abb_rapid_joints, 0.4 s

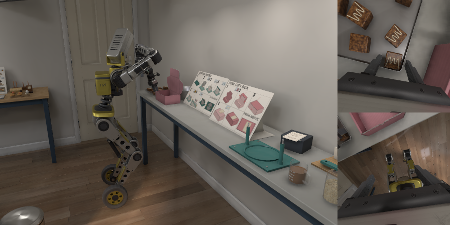R joints 121 7 -75 107 -55 97 -74, 240 37 256, 0 0 -100, 0 -100 0, 110. L joints 75 70 -77 126 67 -84 68, 414 288 43, 32 7 -95, 22 -97 0, 64. Torso joints 327. Base. Camera -87 -2154 632, 23 92 -31, 97 -25 -1
T_ROB_R: MoveAbsJ [121.0,7.4,-75.1,107.1,-55.0,97.0,-73.9], vmax, fine, tool0;
T_ROB_R: g_MoveTo 110.0;
T_ROB_L: MoveAbsJ [74.8,70.5,-77.2,125.7,67.4,-84.4,68.2], vmax, fine, tool0;
T_ROB_L: g_MoveTo 64.3;
Set_torso [326.7];
Set_base [0.0,0.0,0.0];

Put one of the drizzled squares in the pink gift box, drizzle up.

T_ROB_L: MoveAbsJ [72.7,70.4,-78.2,125.4,65.0,-82.3,68.7], vmax, fine, tool0;
